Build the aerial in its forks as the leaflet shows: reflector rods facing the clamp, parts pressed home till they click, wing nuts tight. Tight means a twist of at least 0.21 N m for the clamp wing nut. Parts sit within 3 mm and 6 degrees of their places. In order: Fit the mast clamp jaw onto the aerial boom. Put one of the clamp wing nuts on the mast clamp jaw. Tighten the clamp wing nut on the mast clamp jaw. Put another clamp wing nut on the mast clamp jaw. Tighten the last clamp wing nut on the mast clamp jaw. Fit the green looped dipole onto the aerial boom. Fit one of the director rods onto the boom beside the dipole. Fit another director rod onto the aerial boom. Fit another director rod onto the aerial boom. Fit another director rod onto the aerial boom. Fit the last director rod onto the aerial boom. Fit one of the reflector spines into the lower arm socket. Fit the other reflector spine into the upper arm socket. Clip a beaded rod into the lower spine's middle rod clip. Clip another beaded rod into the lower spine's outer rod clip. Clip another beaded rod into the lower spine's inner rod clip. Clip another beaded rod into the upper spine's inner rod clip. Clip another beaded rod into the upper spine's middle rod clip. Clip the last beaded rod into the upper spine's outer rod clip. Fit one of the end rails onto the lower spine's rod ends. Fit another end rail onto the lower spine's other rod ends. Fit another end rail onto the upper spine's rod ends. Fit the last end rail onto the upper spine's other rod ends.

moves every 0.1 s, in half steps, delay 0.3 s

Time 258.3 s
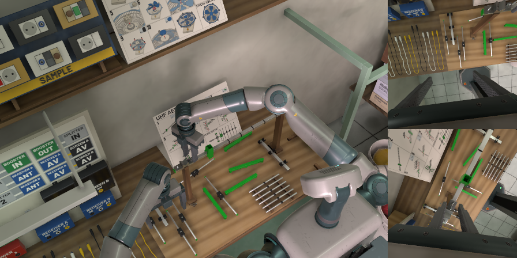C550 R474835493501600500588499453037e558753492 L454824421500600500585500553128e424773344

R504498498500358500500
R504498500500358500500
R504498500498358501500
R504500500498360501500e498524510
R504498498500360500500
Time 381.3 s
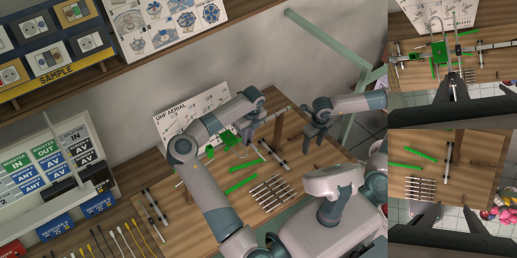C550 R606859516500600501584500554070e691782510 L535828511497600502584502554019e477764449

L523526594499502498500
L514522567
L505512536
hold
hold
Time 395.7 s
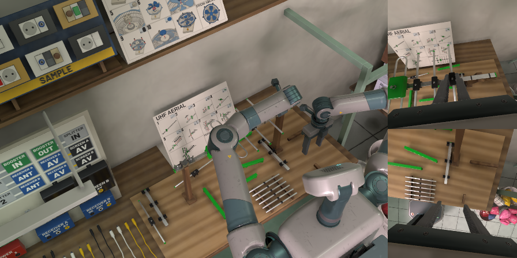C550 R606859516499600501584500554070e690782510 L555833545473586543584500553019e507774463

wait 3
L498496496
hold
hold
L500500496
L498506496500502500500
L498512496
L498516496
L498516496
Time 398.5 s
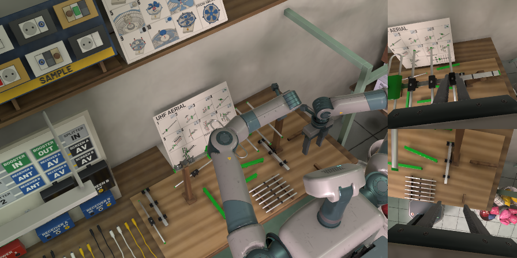C550 R606859516499600501584500554070e690782510 L555838545473586544585500553019e506778464

L498498496
L499492494
L501490493
L503482487
L504472482
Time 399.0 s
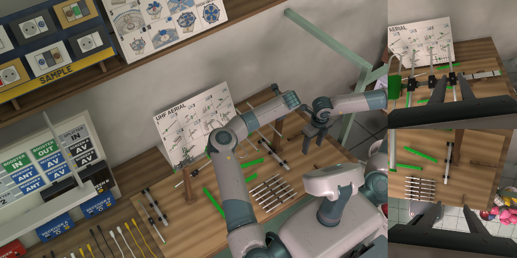C550 R606859516499600501584500554070e691782510 L555839545473586543585500553034e506778463

L497458472499500498500
L483450462498502496500
L457444446496502496500
L433446433493504495500e416464467
L409452423490504494500
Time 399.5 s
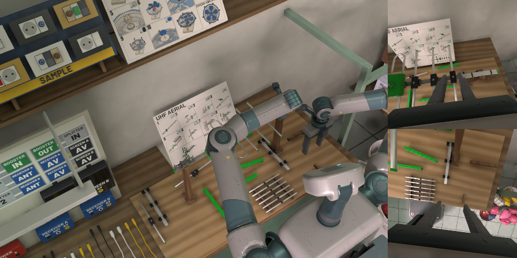C550 R606859516499600501584500554070e691782510 L556835543473586543585500553034e505776463

L397464416489504492500
L391480409487504493500
L390492408487504493500
L392506402486502494500e384512431
L396514400485502492500e388514425
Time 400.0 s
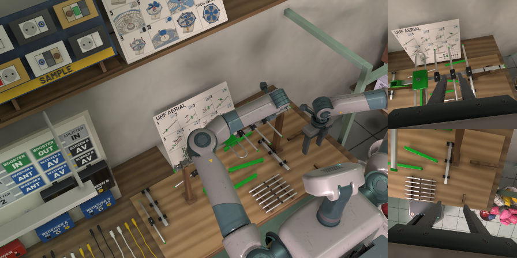C550 R606859516499600501584500554070e691782510 L542825530478589540586499550034e486769455

L398524397485500492500
L401530393487500491500
L403538392487500493500
L406542391487500493500
L411546391486500494500
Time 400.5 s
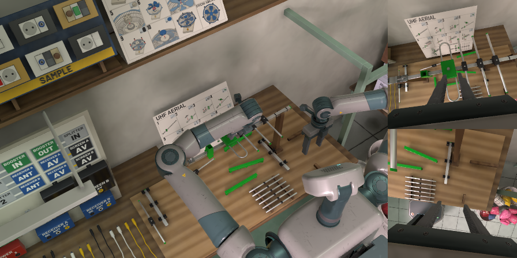C550 R606859516499600501584500554070e691782510 L517826508485594532587498549034e456772436

L415548390486500494500
L417552390487500493500e427538396
L420556390487498493500
L422558390487498493500
L425560388487498493500
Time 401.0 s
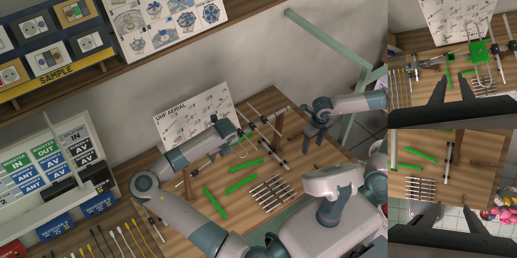C550 R606859516499600501584500554070e691782510 L499834488489596524587498549034e440779420

L428562389488498495500
L430566390488498495500
L433568390488498495500
L433572390488498495500
L436574391488498495500e479534374
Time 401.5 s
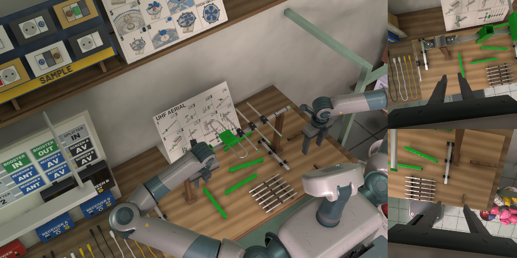C550 R606859516499600501584500554070e691782510 L483847465494598516587497550034e426788395

L439576392489498496500
L440578396489498496500
L441582397489498496500
L442586404489498496500
L446584411490496498500
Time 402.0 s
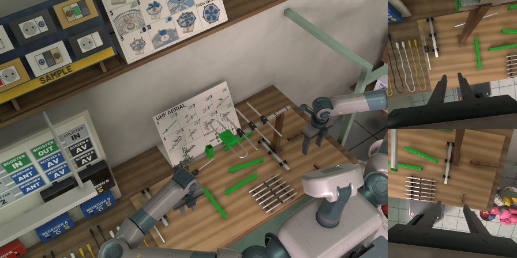C550 R606859516499600501584500554070e691783510 L468863443498600509586498551034e420796368

L458568430492498497500
L468548451495498498500
L484526472
hold
hold
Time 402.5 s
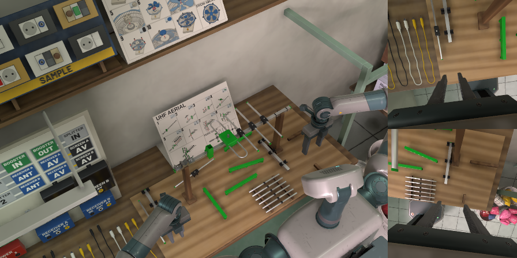C550 R606859516499600501584500554070e691783510 L457880423500600501585499553034e421803346

hold
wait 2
L501498502
hold
L503500501
hold
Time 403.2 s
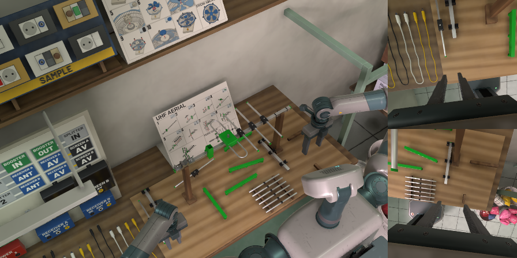C550 R606859516500600501584500554070e691783510 L454884420501600500585500553034e422804342

hold
L502498499
hold
B500499500
B500490500
B500475500
B500461500
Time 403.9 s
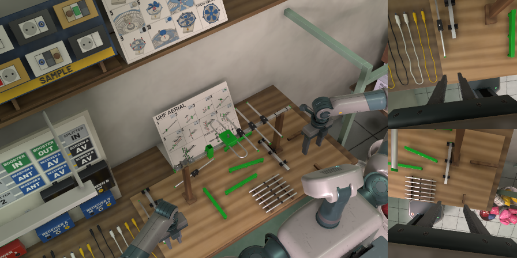C550 R606859516500600501584500554070e691783510 L455884421500600500585500553034e422804343

B500454500
B500456499
B500468499
L492502493500500500500 B500485500
hold
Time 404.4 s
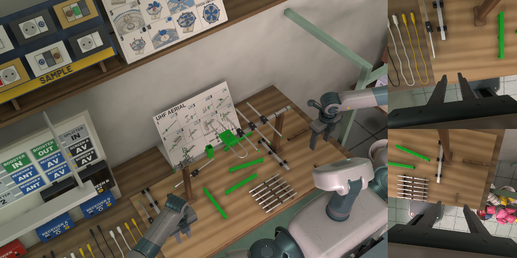C550 R618859523500600501584500554070e703783517 L467884428501600500585499553034e434804351

hold
hold
L508496503
hold
hold
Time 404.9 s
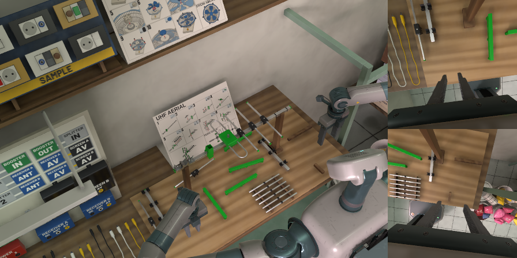C550 R624858527500600501584500554070e710783522 L473884432501600500585500553034e441804355

hold
hold
L484504504503500501500
L467506515504500503500
L436514533510500506500
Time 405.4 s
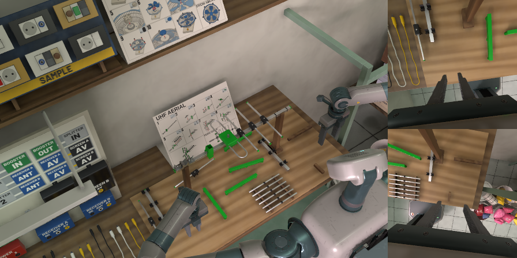C550 R626859528499600501585500553070e710783522 L474884433500600500585500553034e441804356

L409522546513500507500
L386528553516500510500
L377530558517500512500
L373530560517500512500
L373528560517500512500e497506521
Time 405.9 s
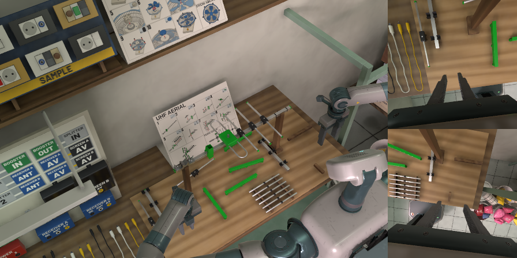C550 R625859528499600501584500554070e710783522 L462887439498600505585500553034e441805355

L375526559518500513500
L385524556517500512500
L408520544514500511500
L435514531511500508500
L466506517
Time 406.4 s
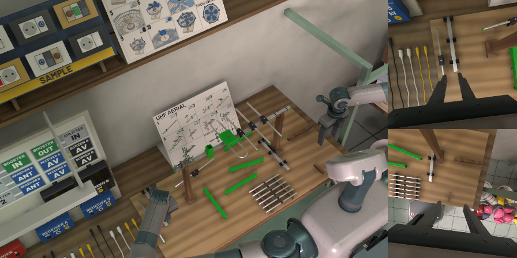C550 R625859528500600501584500554070e710783522 L438893450491598515585499553034e441806357

hold
hold
hold
hold
hold
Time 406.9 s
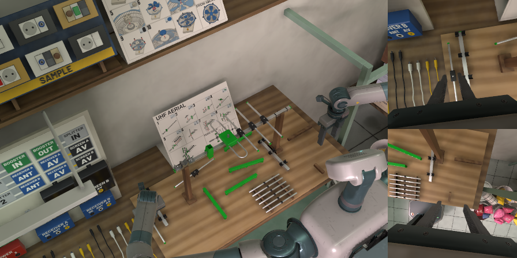C550 R625859528500600501584500554070e710783522 L425896457487597522585500552034e441808360

hold
L499508498
L499520498
L499536498
L500544500
L502544499
L502534499
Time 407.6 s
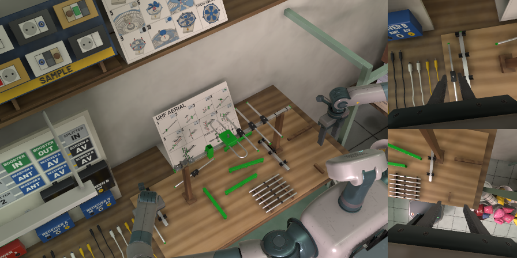C550 R625859528500600501584500553070e710783522 L425897457487597522585500553034e441809360

L502520499
hold
hold
L501498497500500500466
hold
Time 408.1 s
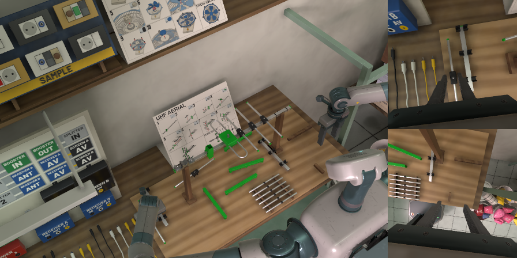C550 R625859528500600501584500554070e710783522 L425906457487597522585500553034e441812362

hold
hold
hold
L502496499
hold
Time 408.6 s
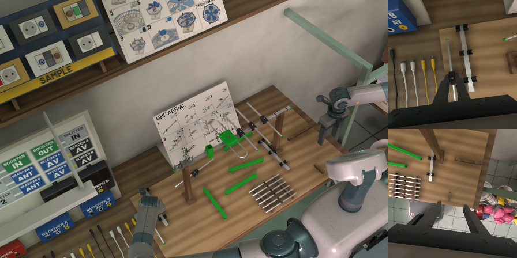C550 R625859528500600501584500554070e710783522 L425906457487597522585500553019e441812362

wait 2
L502486499
L502472499
L504446500
L508420503498500501500
L516394505497500499500e496462500
L522376507495500498500e495456507
